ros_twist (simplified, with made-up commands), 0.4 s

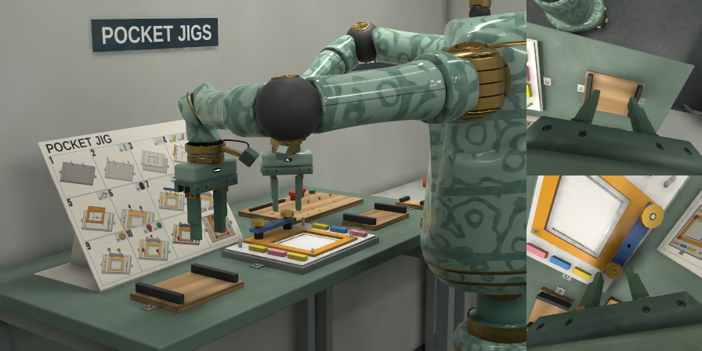R 470 -149 77, 0 -1 -100, 91 41 0, 40. L 487 264 126, 0 0 -100, 35 94 0, 50. Base. Camera -40 1518 479, 31 -93 -19, -95 -32 -2

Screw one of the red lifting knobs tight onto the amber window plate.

right_twist: {linear: {x: 0.036, y: -0.144, z: 0.032}, angular: {x: -0.03, y: 0.03, z: 1.44}}
right_gripper: {position: 0.040}
left_twist: {linear: {x: 0.000, y: 0.000, z: 0.000}, angular: {x: 0.00, y: 0.00, z: 0.00}}
left_gripper: {position: 0.050}
cmd_vel: {linear: {x: 0.000, y: 0.000}, angular: {z: 0.000}}
